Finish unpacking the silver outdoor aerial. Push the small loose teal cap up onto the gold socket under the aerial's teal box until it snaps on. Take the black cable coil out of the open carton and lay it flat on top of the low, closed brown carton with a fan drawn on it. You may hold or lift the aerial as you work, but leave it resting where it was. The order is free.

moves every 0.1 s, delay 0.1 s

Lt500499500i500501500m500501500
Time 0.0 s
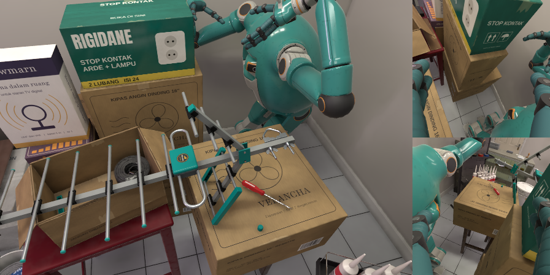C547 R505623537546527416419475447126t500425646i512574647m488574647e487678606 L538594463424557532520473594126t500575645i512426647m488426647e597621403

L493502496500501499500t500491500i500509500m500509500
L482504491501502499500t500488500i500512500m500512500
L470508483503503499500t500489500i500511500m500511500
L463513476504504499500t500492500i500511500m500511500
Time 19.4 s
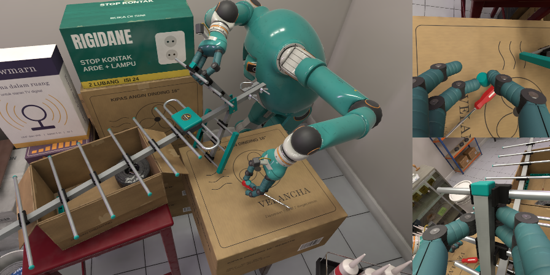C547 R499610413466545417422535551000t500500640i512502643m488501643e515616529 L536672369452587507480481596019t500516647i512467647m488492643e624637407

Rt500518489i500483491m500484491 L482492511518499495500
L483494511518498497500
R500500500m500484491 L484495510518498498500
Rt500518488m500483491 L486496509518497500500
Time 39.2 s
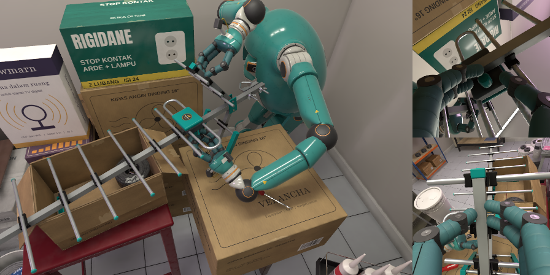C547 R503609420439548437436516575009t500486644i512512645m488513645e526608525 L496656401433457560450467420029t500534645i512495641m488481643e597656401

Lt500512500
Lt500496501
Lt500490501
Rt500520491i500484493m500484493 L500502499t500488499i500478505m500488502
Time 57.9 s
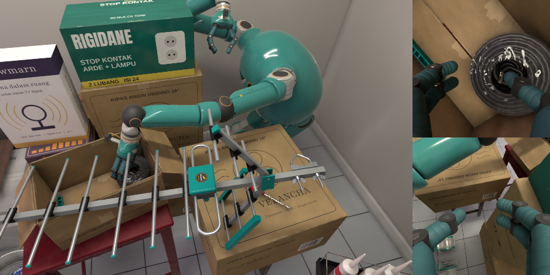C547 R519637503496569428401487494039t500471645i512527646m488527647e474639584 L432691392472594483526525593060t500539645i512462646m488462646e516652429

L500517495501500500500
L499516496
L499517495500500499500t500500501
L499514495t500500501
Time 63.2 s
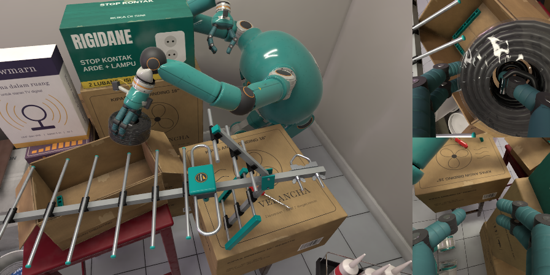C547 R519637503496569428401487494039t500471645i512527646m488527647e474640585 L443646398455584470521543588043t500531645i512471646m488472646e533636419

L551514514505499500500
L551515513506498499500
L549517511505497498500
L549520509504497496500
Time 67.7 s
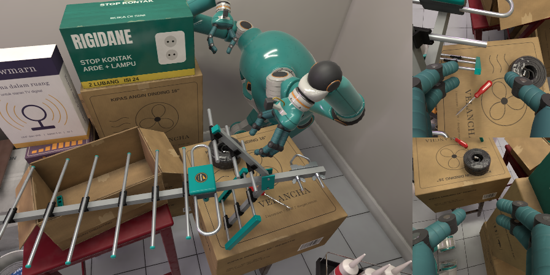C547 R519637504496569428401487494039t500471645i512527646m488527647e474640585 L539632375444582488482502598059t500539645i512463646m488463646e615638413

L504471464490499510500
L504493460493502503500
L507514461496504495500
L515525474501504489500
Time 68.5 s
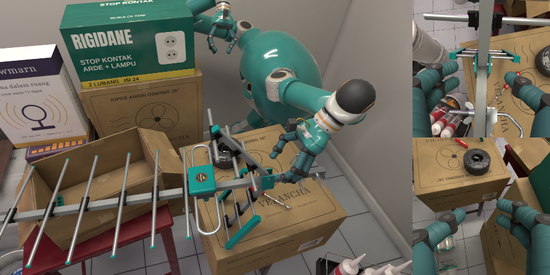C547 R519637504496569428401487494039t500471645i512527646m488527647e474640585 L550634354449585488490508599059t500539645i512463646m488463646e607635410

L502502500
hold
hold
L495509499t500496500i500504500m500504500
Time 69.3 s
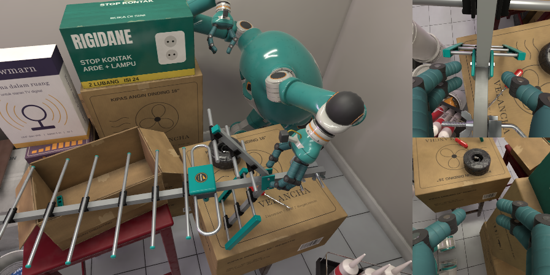C547 R519637503496569428401487494039t500471645i512527646m488527647e474640584 L547643354451587489491507599051t500535645i512467646m488467646e609636411

L493513498t500496500i500504500m500504500
L496507499t500496500i500504500m500504500
Lt500496500i500504500m500504500
Lt500496500i500504500m500504500
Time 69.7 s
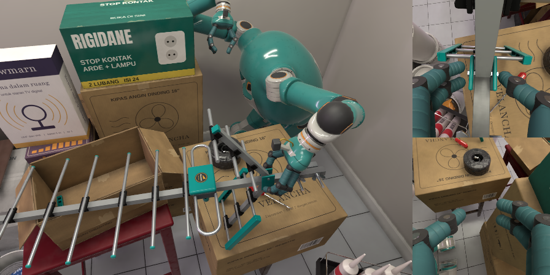C547 R519637503496569428401487494039t500471645i512527646m488527647e474640584 L545648353452587489491507599041t500530645i512472646m488472646e611637411

Lt500496500i500504500m500504500
Lt500496500i500504500m500504500
Lt500496500i500504500m500504500
Lt500496500i500504500m500504500
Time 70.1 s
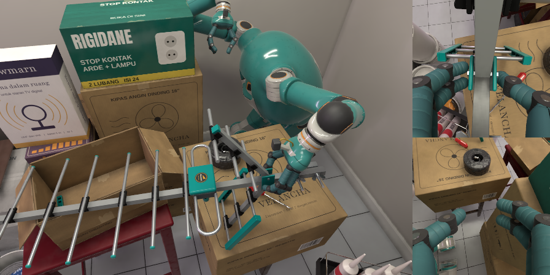C547 R519637503496569428401487494039t500471645i512527646m488527647e474640584 L545648353451587489491507599032t500525645i512477646m488477646e611637411

L500498500t500496500i500504500m500504500
L497491502501499498500t500496500i500504500m500504500
L494486506501499497500t500496500i500504500m500504500
L489489515500498497500t500501500i500500501m500500501
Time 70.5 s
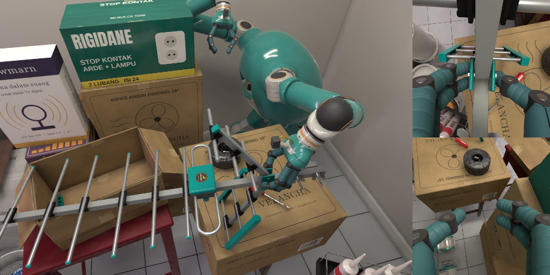C547 R519637503496569428401487494039t500471645i512527646m488527647e474640584 L544645354453588489490507599025t500522645i512480647m488480647e609636410

L485493524500497498500t500489496i500509497m500509497
L484496527500496499500t500478490i500518493m500518493
L483499527500496500500t500470485i500524489m500524489e507500503
L484498528500496500500e505502501
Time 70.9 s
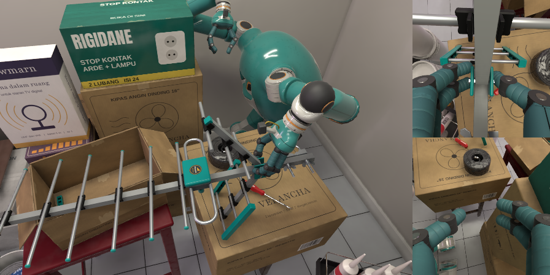C547 R519637503496569428401487494039t500471645i512527646m488527647e474640584 L538643364456589487485507599021t500520645i512482646m488482646e609635411

L486499527500496501500i500524490m500523490
L490503523500496501500
L495508518501497501500
L498511510501498502500
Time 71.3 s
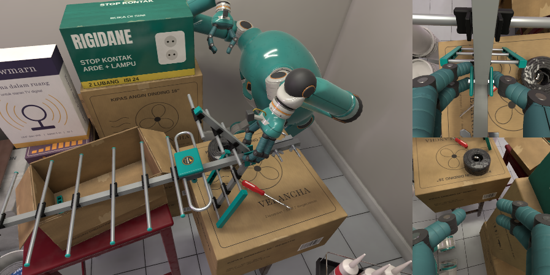C547 R519637504496569428401487494039t500471645i512527646m488527647e474640585 L532643374456588483478508597020t500519644i512481646m488482646e612635412

L499514504
L498514501501501500500
hold
R498501498500500500500
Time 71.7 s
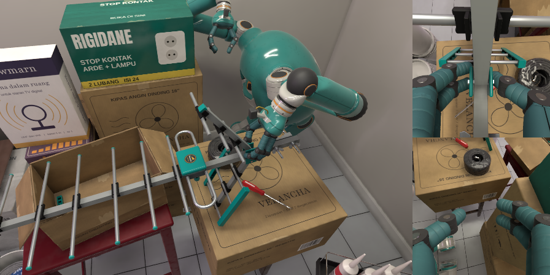C547 R519637504496569427401487494039t500471645i512527646m488527647e474640585 L534644376453586482476508597020t500518644i512481646m488482646e616635414

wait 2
L496510498501502499500
L498507497501503499500
L499506496500503499500
L499505496500503500500
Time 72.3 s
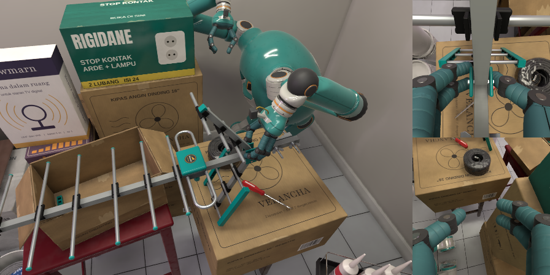C547 R519637504496569427401487494039t500471645i512527646m488527647e474640585 L534644376453586483477507597020t500518644i512481646m488482646e616635414

L500505496501503500500
L500505496501504499500
L498504497
L496502497500501498500
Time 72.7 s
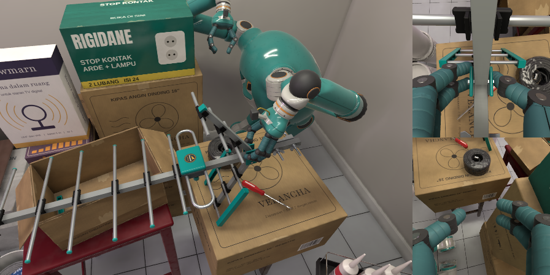C547 R519637504496569427401487494039t500471645i512527646m488527647e474640585 L534644375452586484481507598020t500518644i512481646m488482646e616636414

L496501497
L496501498501501498500
hold
L500502499
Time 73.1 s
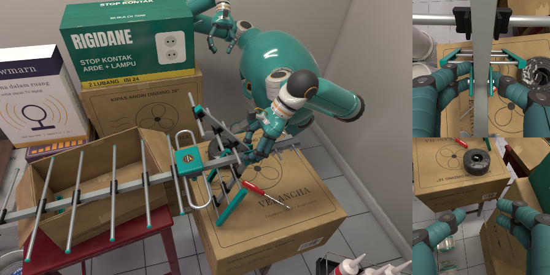C547 R519637504496569427401487494039t500471645i512527646m488527647e474640585 L532643374453587485481507598020t500518644i512481646m488482646e614635413

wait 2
L500503499t500485494i500513496m500512496
Lt500500499i500501500m500501500
Lt500501500i500499500m500499500
Lt500502500i500497500m500497500
Lt500503500i500497500m500497500
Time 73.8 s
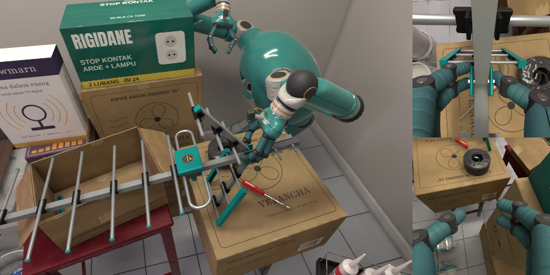C547 R519637504496569427401487494039t500471645i512527646m488527647e474640585 L532643374454587485482507598024t500521644i512480647m488480646e613635413

Lt500508501i500491500m500492500
L500500500t500517501i500484500m500484501
hold
hold
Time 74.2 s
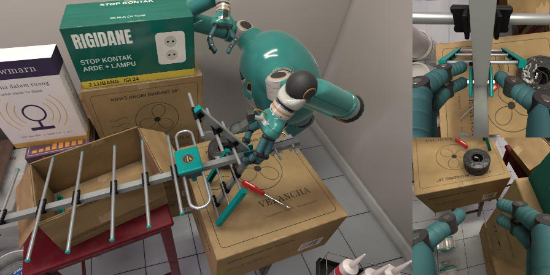C547 R519637503496569427401487494039t500471645i512527646m488527647e474640585 L532644374454587485482507598040t500529645i512471647m488472646e613635413

Li500497500
hold
hold
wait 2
L503494501
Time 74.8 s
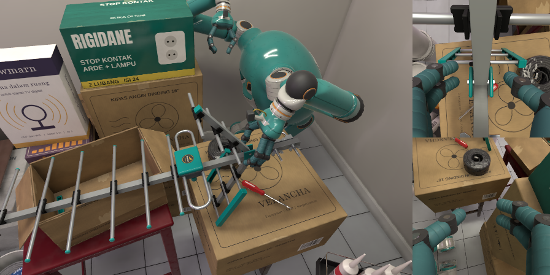C547 R519637503496569427401487494039t500471645i512527646m488527647e474640585 L532644374454588485482507598059t500538645i512463647m488463647e613635413

L508484502
L511474503499500501500
L512468504498499503500e495498499
L510463504497498507500
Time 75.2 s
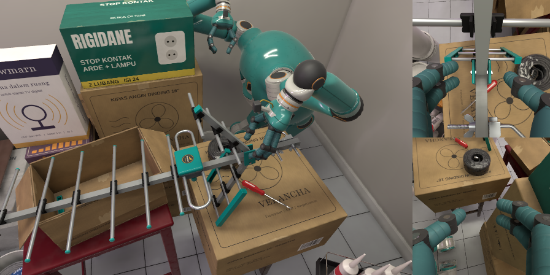C547 R519637503496569427401487494039t500471645i512527646m488527647e474640585 L536636375453587484482508598059t500538645i512463647m488463647e613634413

L507458504495498512500
L507454505494498514500
L509453508495498515500
L510459509496499513500
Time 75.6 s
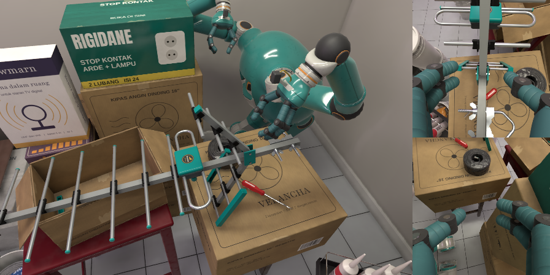C547 R519637503496569427401487494039t500471645i512527646m488527647e474640584 L539616377439576477477511597059t500538645i512463647m488463647e612633414

L511469509497501509500e501498501
L509480507499501506500
hold
hold
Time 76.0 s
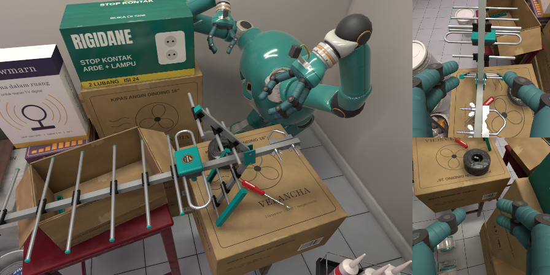C547 R519637503496569427401487494039t500471645i512527646m488527647e474640585 L543604381430567475476511596059t500538645i512463647m488463647e613631414

L500500500
hold
hold
hold
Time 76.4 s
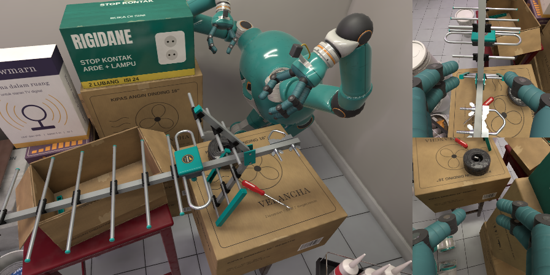C547 R519637503496569427401487494039t500471645i512527646m488527647e474640585 L543604381430567475476511596059t500538645i512463647m488463647e613631414

hold
hold
hold
hold
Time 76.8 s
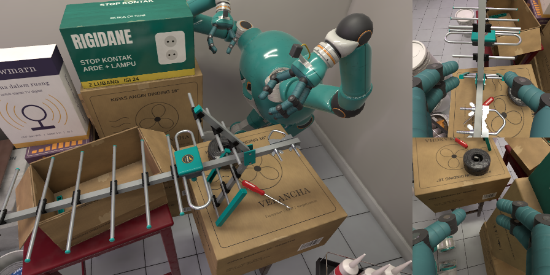C547 R519637503496569427401487494039t500471645i512527646m488527647e474640585 L543604381430567475476511596059t500538645i512463647m488463647e613631414

done
